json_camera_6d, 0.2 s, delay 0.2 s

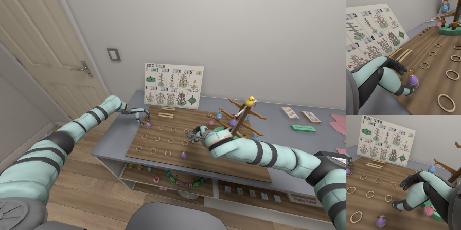R 92 101 522, -44 48 76, 44 -62 65, 40, tips 12 13 104, 20 65 105, 5 66 105. L -169 37 716, 40 84 37, -65 55 -54, 40, tips 13 -13 104, 20 -65 106, 5 -66 105. Base. Head 10 41. Camera 582, -1 -71 -70
{"right": {"position": [0.092, 0.101, 0.522], "rotation": [-0.785, -0.617, -0.059, 0.440, -0.622, 0.648], "gripper": 0.040, "thumb": [0.012, 0.013, 0.104], "index": [0.020, 0.065, 0.105], "middle": [0.005, 0.066, 0.105]}, "left": {"position": [-0.169, 0.037, 0.716], "rotation": [0.650, 0.024, -0.759, -0.645, 0.545, -0.535], "gripper": 0.040, "thumb": [0.013, -0.013, 0.104], "index": [0.020, -0.065, 0.106], "middle": [0.005, -0.066, 0.105]}, "base": [0.000, 0.000, 0.000], "head": [0.167, 0.709]}

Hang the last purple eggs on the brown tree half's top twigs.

{"right": {"position": [0.071, 0.179, 0.551], "rotation": [-0.788, -0.611, -0.072, 0.432, -0.633, 0.642], "gripper": 0.041, "thumb": [0.012, 0.012, 0.104], "index": [0.020, 0.066, 0.105], "middle": [0.005, 0.066, 0.105]}, "left": {"position": [-0.169, 0.038, 0.716], "rotation": [0.654, 0.034, -0.755, -0.645, 0.546, -0.535], "gripper": 0.040, "thumb": [0.013, -0.013, 0.104], "index": [0.020, -0.065, 0.106], "middle": [0.005, -0.066, 0.105]}, "base": [0.000, 0.000, 0.000], "head": [0.167, 0.708]}
